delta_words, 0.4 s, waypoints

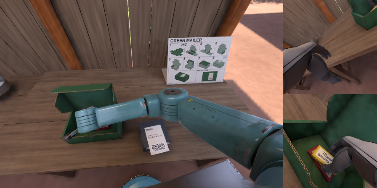R -228 512 252, 0 100 0, -44 0 90, 41, tips 15 18 124, 21 74 125, 4 74 125. L -496 454 -32, -5 99 13, 39 14 -91, 73, tips 15 -3 125, 21 -91 125, 4 -91 125. Base. Head -15 49. Camera 1335, 0 76 65, 100 0 0

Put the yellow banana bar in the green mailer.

R down 12 tipaway 0 close 14t501508499i500495500m500498500 L right 1 near 1 tipaway 0 open 1t500500500i500500500m500500500 B500501500 E501500
